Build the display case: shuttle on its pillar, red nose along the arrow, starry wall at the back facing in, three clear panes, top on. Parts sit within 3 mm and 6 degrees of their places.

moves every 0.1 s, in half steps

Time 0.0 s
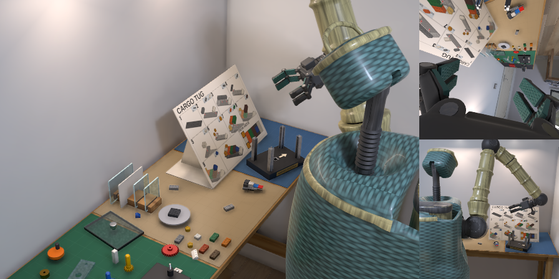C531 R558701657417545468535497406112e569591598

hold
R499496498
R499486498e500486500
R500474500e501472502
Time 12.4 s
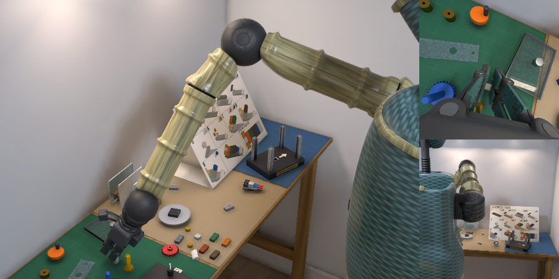C531 R430767547455586524547500588011e521628576

R500480500
R503458501
R506440506
R519434523500502500500
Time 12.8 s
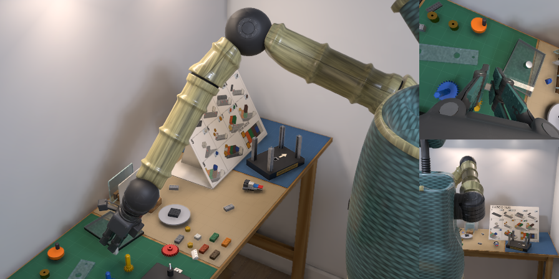C531 R431757547455586524547501588011e524622577

R535446543500504500500
R552466562499506498500
R564484577499508498500
R570492583499508498500
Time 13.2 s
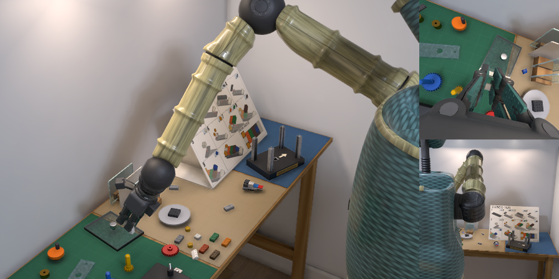C531 R442751561456586526551501586011e532612586

R571494585499508498500
R571494585499508496500
R570494583499508496500e553478564
R570494583499508498500
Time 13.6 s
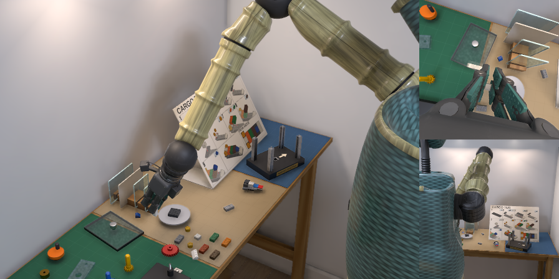C531 R458750580459587527556501583011e543606600

R570492583499508498500
R572492582499508498500
R572492582499508498500e562482559
R570492583499506498500e563486558
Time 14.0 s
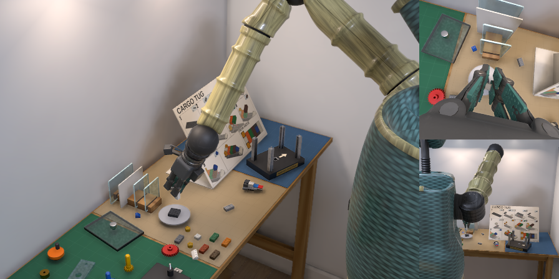C531 R471748596460587528560501580011e556602613

R570494583499506498500e564486554
R572494582499508498500e567486550
R573492580501508497500e570486547
R576492577501508497500e572488546
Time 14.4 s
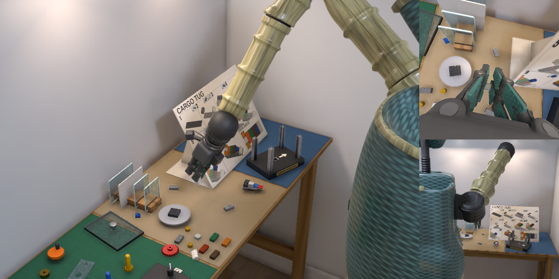C531 R489747616463588530564501577011e571599625

R580492573502508499500
R581494573501510502500
R583492570501510502500
R585492569502508499500e586494539
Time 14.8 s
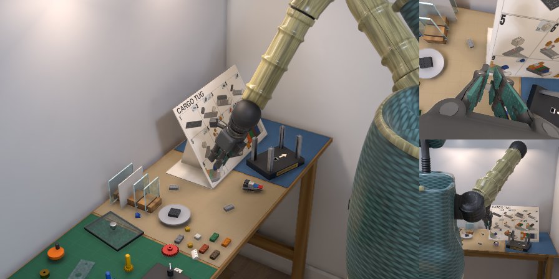C531 R507745632464587533569502572011e589597635

R583492570502508499500e589496536
R585494569502508499500e590496531
R583492570502508499500e590496527
R582492568502510499500
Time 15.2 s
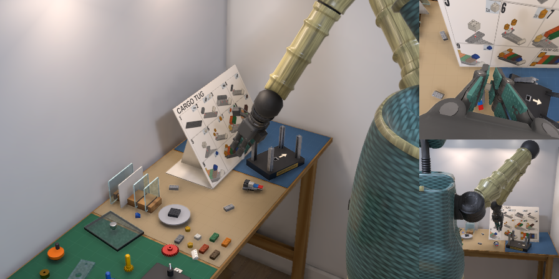C531 R523744645465587535572501569011e609596643

R583492570503510501500
R583492570503508501500
R584492568502508499500e588496509
R581494566502508499500
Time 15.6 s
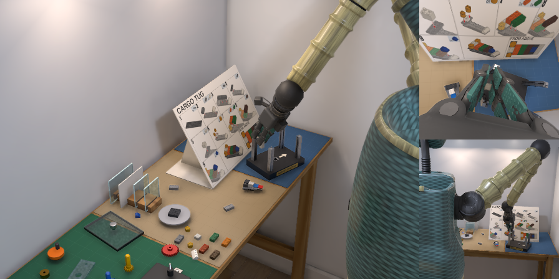C531 R541743660467586538577501564011e629596646

R576500564502508499500
R561518550502508499500
R543538536e539540526
R522558520
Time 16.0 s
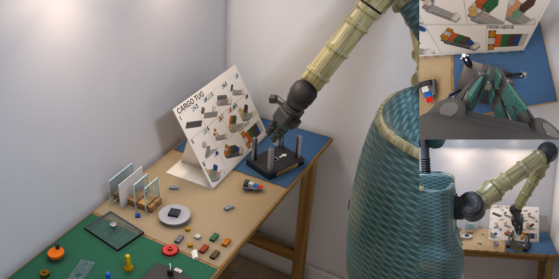C531 R555748672469586540580501560011e642600649

R507570508
R500560500
R497536499
R499514498
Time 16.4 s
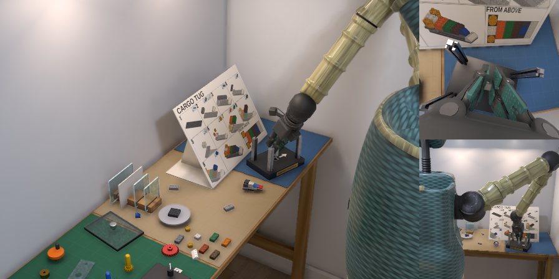C531 R555760673469586540580501560011e642611655

R501502496
hold
hold
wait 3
R499498498
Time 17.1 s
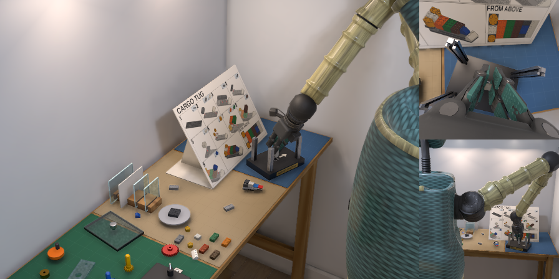C531 R555760673469586540580501560011e642612656

hold
R499498498
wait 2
R500502500
R500506500501502502500
R500508500
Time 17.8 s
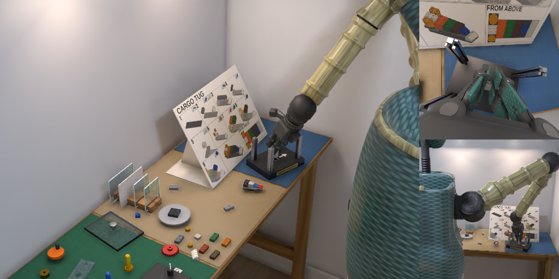C531 R555760673469586541580501560011e642613656

R500508500
R503514501e507520508
R503518501
R499516498
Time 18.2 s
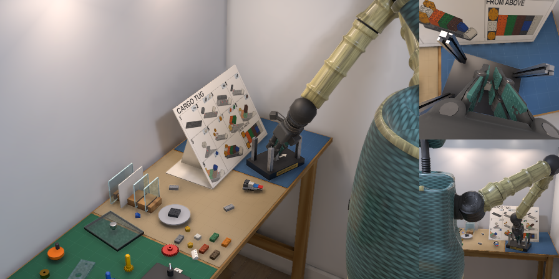C531 R556763673468586541580501560011e644617658

R494514496
R497520497
R499524498
R502524499
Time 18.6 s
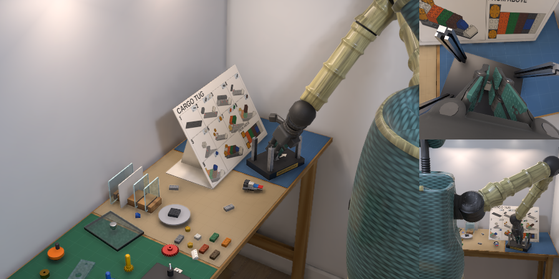C531 R555765673469585541580500560011e642618659

R500520500
R500508500
R500502500
R500500500
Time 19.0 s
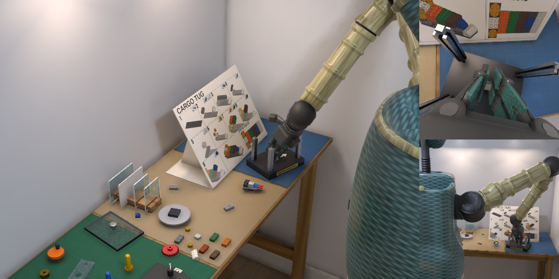C531 R555765673469586541580501560011e642619659

hold
hold
hold
R499498498500500500521
hold
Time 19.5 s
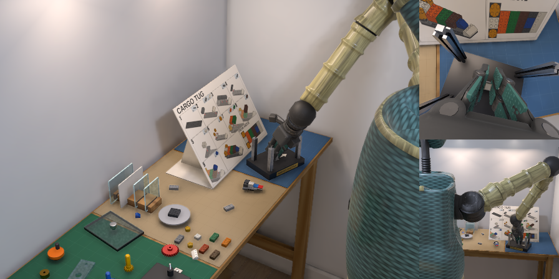C531 R555765673469586541580501560021e642618659

hold
hold
R500498500
R500486500
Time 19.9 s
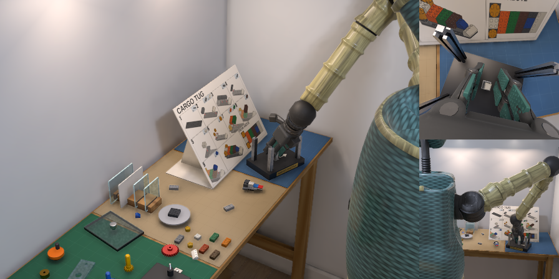C531 R555765673469586541580501560032e642618658

R499470498e509476488
R499444496e511452477
R495424493500498500500e505430466
R484420485502492499500
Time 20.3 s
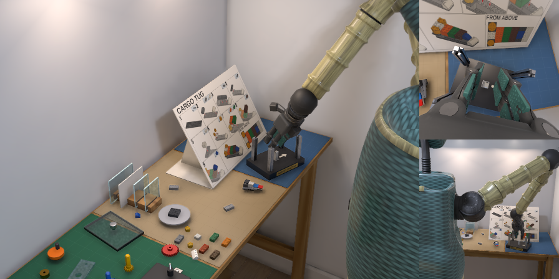C531 R555755673468586540580501560032e644609654

R470430470500486500500
R453446453499478498500
R442458440499470498500e450450467
R437468431499466498500e450462473
